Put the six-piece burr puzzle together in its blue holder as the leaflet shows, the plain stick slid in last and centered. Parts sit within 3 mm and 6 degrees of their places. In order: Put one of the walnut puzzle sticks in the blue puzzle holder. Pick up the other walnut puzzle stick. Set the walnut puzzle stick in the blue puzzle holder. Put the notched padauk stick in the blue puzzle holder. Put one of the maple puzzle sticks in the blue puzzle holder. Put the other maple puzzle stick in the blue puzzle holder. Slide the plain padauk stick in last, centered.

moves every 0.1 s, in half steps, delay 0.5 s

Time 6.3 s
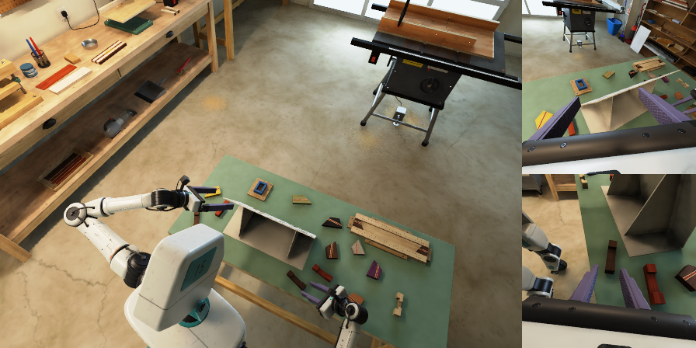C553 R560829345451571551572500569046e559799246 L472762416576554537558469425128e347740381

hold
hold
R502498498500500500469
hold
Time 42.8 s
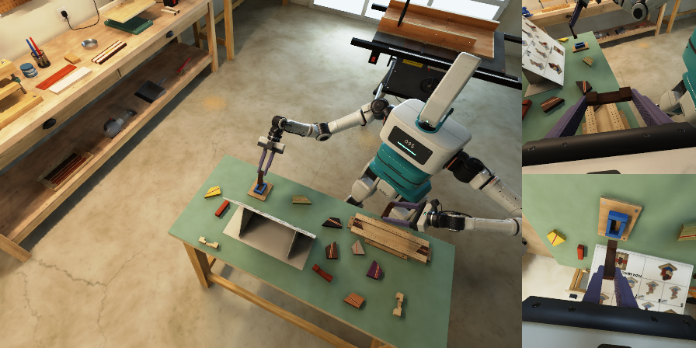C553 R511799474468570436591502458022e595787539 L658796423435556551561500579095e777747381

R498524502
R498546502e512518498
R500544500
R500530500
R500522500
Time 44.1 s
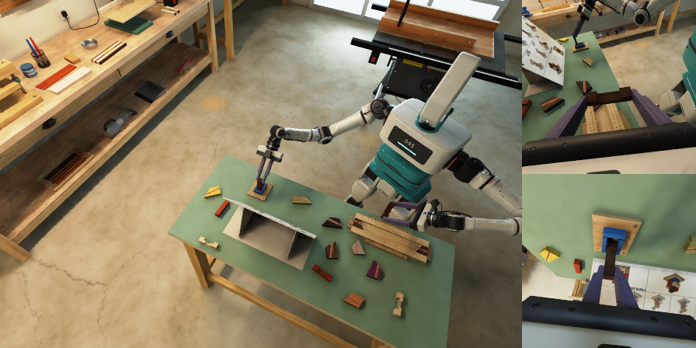C553 R510813474469570436590500456022e598792539 L658796423435556551561500579095e777747381

R500502500500500498523
hold
hold
hold
hold
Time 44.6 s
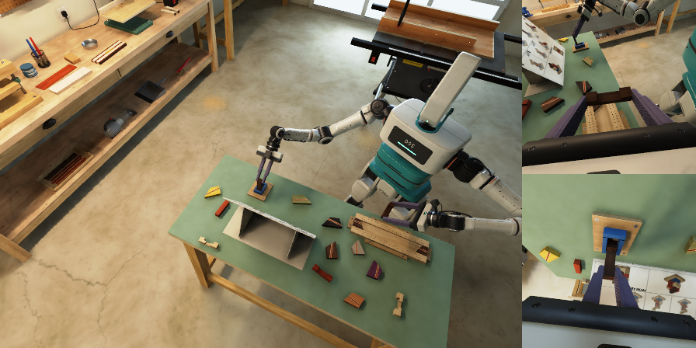C553 R510814474468570436590500456022e599792539 L658796423435556551561500579095e777747381

hold
hold
hold
R506484514500498502500 L472494508510496498500
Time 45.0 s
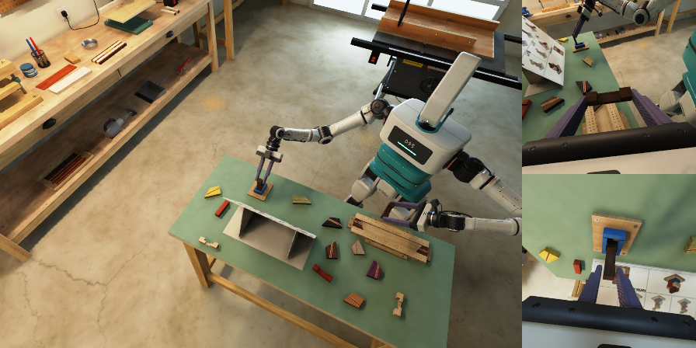C553 R510814474469571436590500456045e598792539 L658796423435556551561500579095e777747381

R516468528502496504500 L444486517520490496500
R522462530502490508500 L426484521528488494500
R526464522502482514500 L416484521530486494500
R524476508504476518500 L408486519532484494500
R520492494504472522500 L406490517534484493500
R518498486504470524500 L406494515534484493500
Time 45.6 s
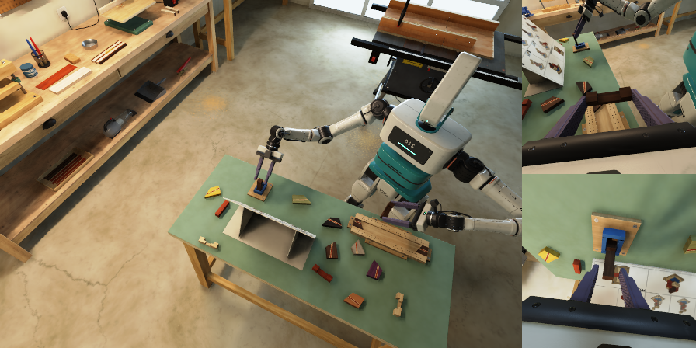C553 R511811476469570436590501457045e599792542 L654795424434554552560495580095e770748378

R518498484504470524500 L404496513534484493500
R518500484504472524500 L404500511534484493500
R518500484504472524500e508510502 L402504510534484493500
R518500486504472526500 L402510506534482493500
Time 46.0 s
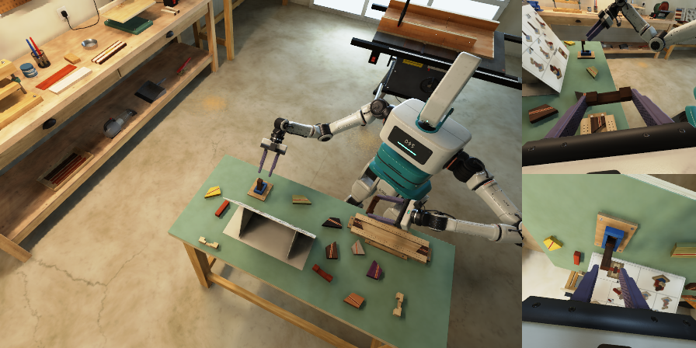C553 R517805479470569434595513470045e600794546 L636792429432545557550473582095e751750370

R520500486502472526500 L402514502534482493500
R520498486502472526500 L402518500534484493500
R518498486502472526500 L402522498532484494500
R518500488502474526500 L408526493530484494500
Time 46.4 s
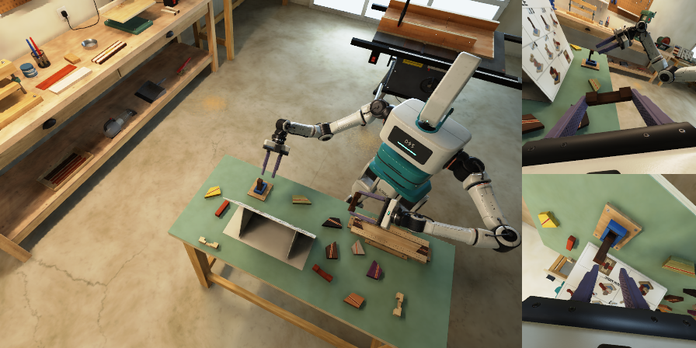C553 R520805476472566430595531492045e601795548 L615792432428534560540449576095e732757369

R520498488502474526500 L416528493528484494500
R522496488502474528500 L428528493524486494500
R520498488502474528500 L444524493520488496500
R520498488502474528500 L468514494
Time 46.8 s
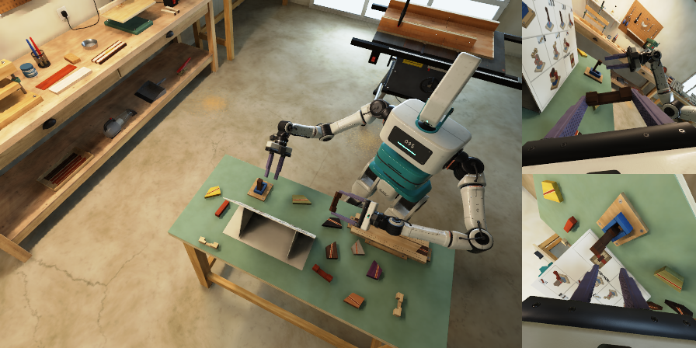C553 R525805473475562426586550513045e603797550 L593795433423523559528429564095e715770374

R520498488500474528500
R522496488500474528500 L500500498500500500500
R522496490500476528500
R520496490500476528500
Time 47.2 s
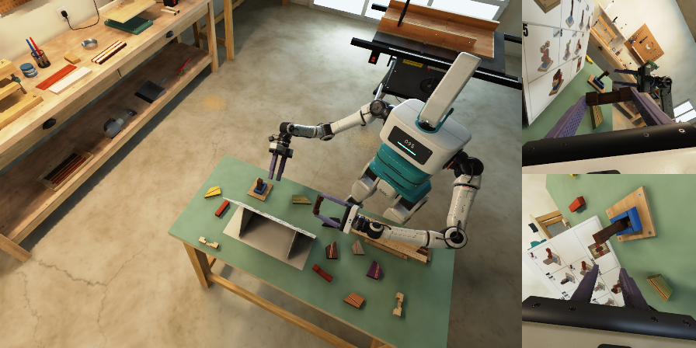C553 R529804470477559422569566530045e605798552 L576800432418515555519416551095e704780383

R520496490500476530500e510508502
R522496490500476530500
R522496490500478530500
R522496490498478530500
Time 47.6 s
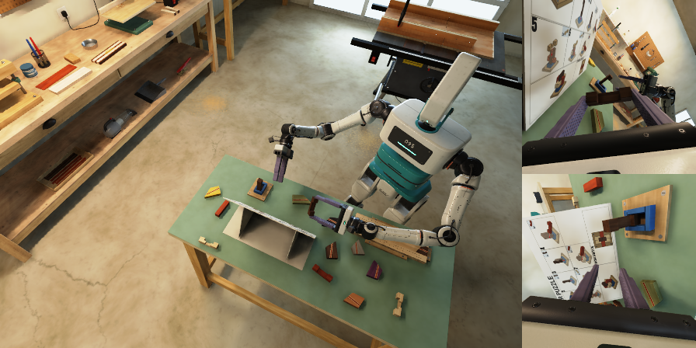C553 R533804467480555419546578542045e606800554 L573801431417514554517414548095e703781384

R522496492498478530500
R522496492498478530500
R522494492500478530500
R522494492498478530500
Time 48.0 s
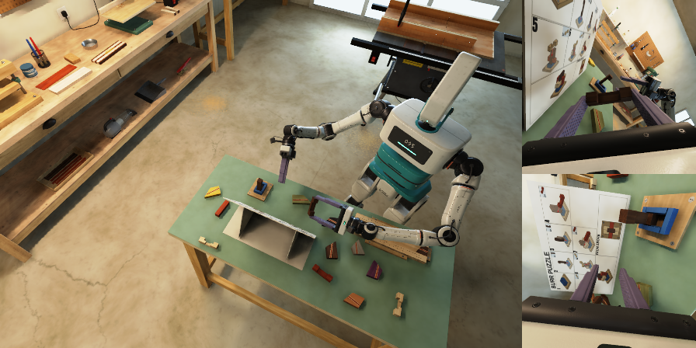C553 R538803465483552416520585548045e608801555 L573801431417514554517414548095e703781384

R522494492498478532500
R522494494498480532500
R522496494498480532500
R522494494496480532500e510510500
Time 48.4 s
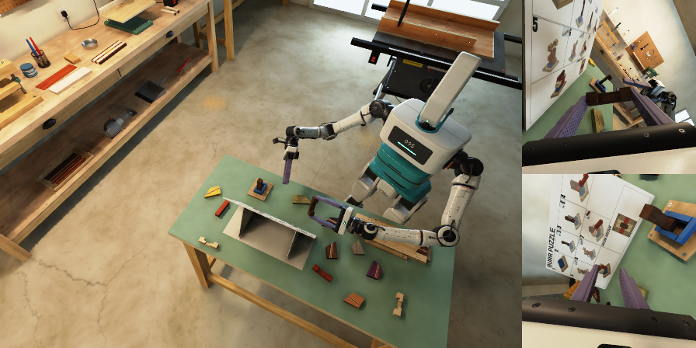C553 R543802463486547413491587549045e610803557 L573801431417514554517414548095e703781384

R522492494496480532500
R522494494496480532500
R522494494496482532500
R524494494496482532500
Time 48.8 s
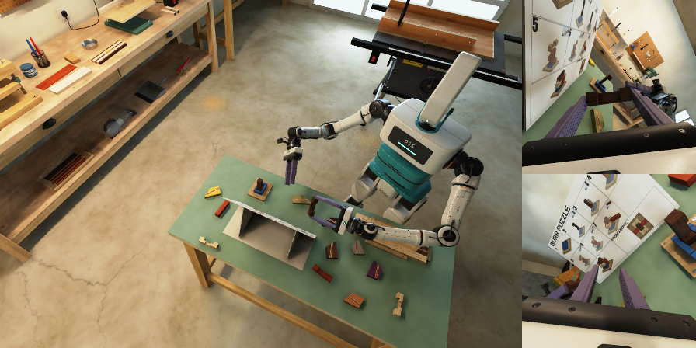C553 R548801461489544411463581545045e612804559 L573801431417514554517414548095e703781384

R524492496496482532500
R524492496495482534500
R522492496495482534500
R522492496495484534500
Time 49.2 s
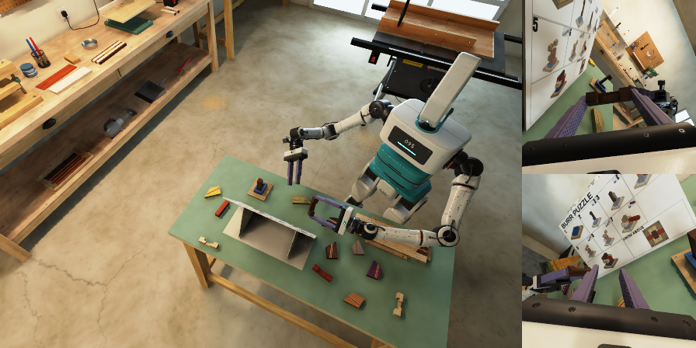C553 R552799460492539408437570535045e614806560 L573801431417514554517414548095e703781384

R522492496495484534500
R524492498494484532500
R524492498495486534500e514510498
R524490498495486534500
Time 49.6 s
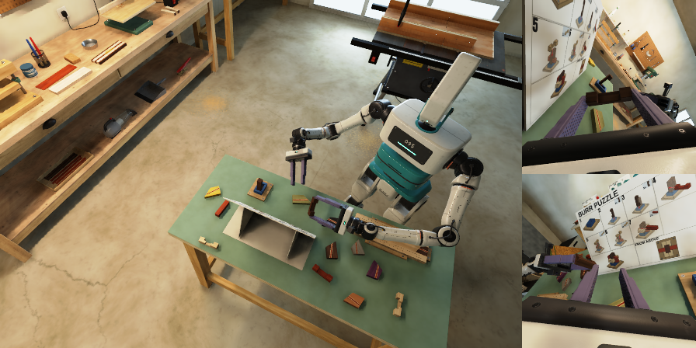C553 R558798459495534406418552523045e617807561 L573801431417514554517414548095e703781384

R524492498495486534500
R522490498495486534500
R522490498493486534500
R524490496493486534500
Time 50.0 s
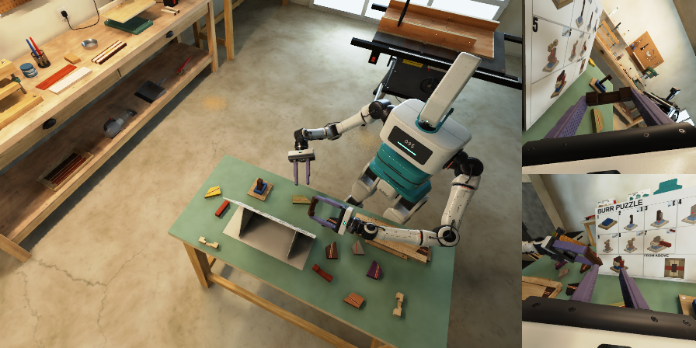C553 R563796458498530405405529511045e620809562 L573801431417514554517414548095e703781384

R522494492493488534500
R520498476494490530500
R517502462496492522500
R509504458498496512500
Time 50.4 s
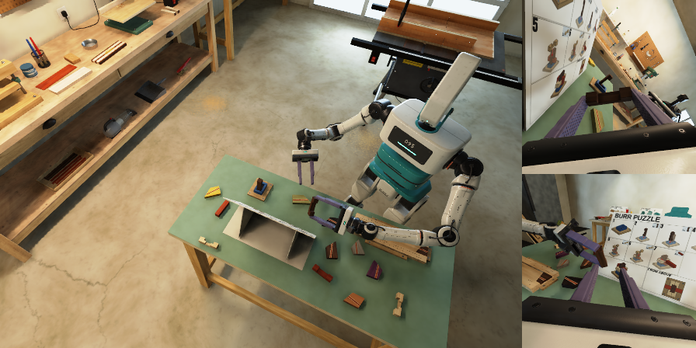C553 R568794458501526403400503500045e622810563 L573801431417514554517414548095e703781384

R503506464498498504500
R502504480e502506480
hold
hold
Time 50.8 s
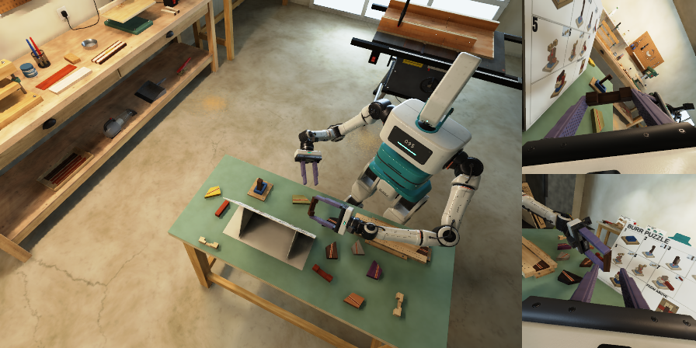C553 R572793454503521402403479492045e623812560 L573801431417514554517414548095e703781384

hold
R500506476
R501512454
R501512450
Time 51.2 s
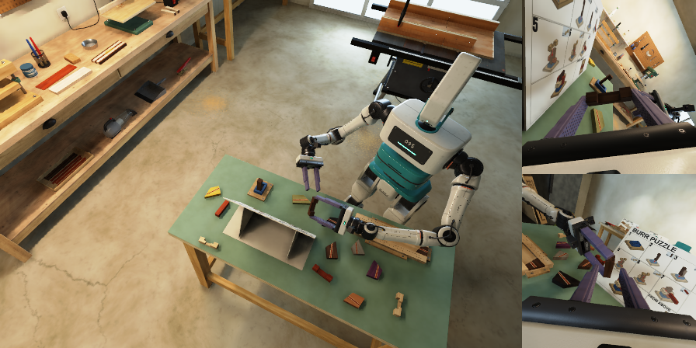C553 R573794448504520402403476491045e623813556 L573801431417514554517414548095e703781384

R501508460
R501506466
R502506468
R500504480
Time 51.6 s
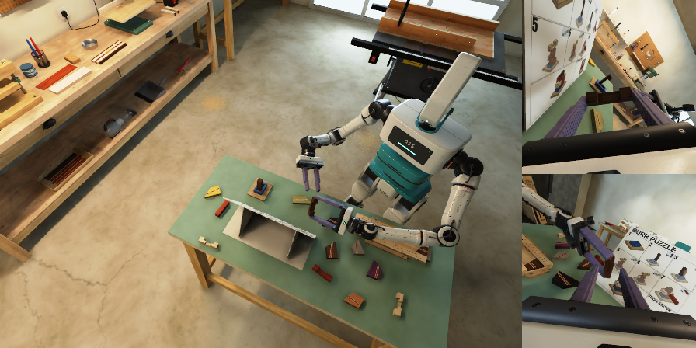C553 R573794444504520402403476491045e623813553 L573801431417514554517414549095e703781384

R500500494
hold
hold
R500500500500500502470
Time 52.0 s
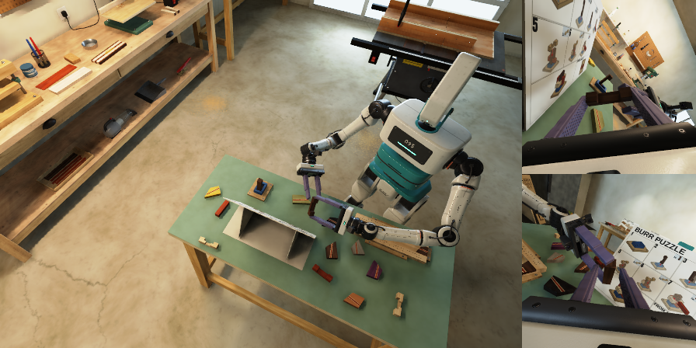C553 R574796436504520402403476491045e621813547 L573801431417514554517414549095e703781384

hold
hold
hold
hold
hold
